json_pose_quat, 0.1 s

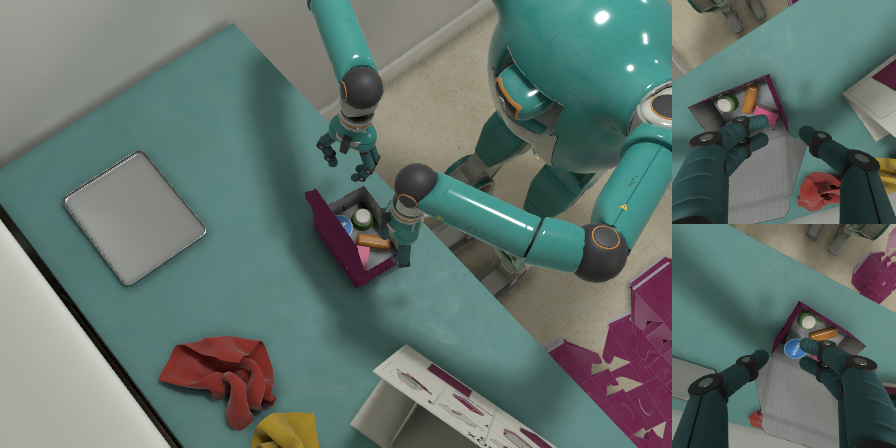R 510 -92 179, 11 4 -99, -51 86 -2, 33, tips 0 -26 145, 12 25 147, -12 25 147. L 533 91 172, 6 -1 -100, 44 90 1, 33, tips 0 25 145, 12 -25 146, -12 -25 146. Base. Camera 1033 500 1624, -27 -32 -91, -81 59 4
{"right": {"position": [0.510, -0.092, 0.179], "rotation": [0.060, -0.264, 0.963, 0.004], "gripper": 0.033, "thumb": [0.000, -0.026, 0.145], "index": [0.012, 0.025, 0.147], "middle": [-0.012, 0.025, 0.147]}, "left": {"position": [0.533, 0.091, 0.172], "rotation": [0.029, 0.225, 0.974, 0.000], "gripper": 0.033, "thumb": [0.000, 0.025, 0.145], "index": [0.012, -0.025, 0.146], "middle": [-0.012, -0.025, 0.146]}, "base": [0.000, 0.000, 0.000]}

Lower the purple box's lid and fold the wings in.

{"right": {"position": [0.537, -0.087, 0.174], "rotation": [0.019, -0.311, 0.950, 0.000], "gripper": 0.035, "thumb": [0.000, -0.027, 0.145], "index": [0.012, 0.026, 0.147]}, "left": {"position": [0.542, 0.086, 0.179], "rotation": [0.023, 0.301, 0.953, 0.005], "gripper": 0.035, "thumb": [0.000, 0.027, 0.146], "index": [0.012, -0.025, 0.147], "middle": [-0.012, -0.025, 0.147]}}
